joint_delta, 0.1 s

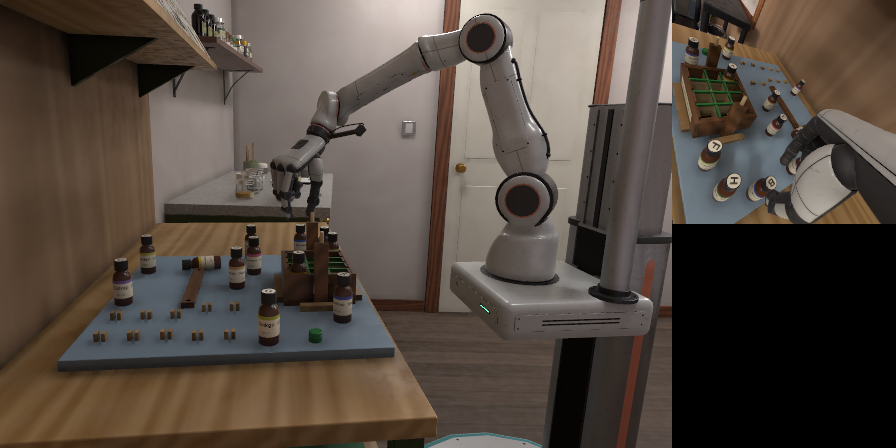R joints 37 13 103 22 71 -115, 553 -205 141, 0 0 -100, 79 61 0, 26, tips 21 33 177, 21 101 178, 9 61 105, -14 57 93, -30 56 84. Torso joints 484. Base. Camera 626 1004 365, -13 -97 -21, -99 13 2

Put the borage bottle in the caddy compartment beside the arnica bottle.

R500499501500497501497t500503500i500496500m500500501r500500500l500500500 B500500500
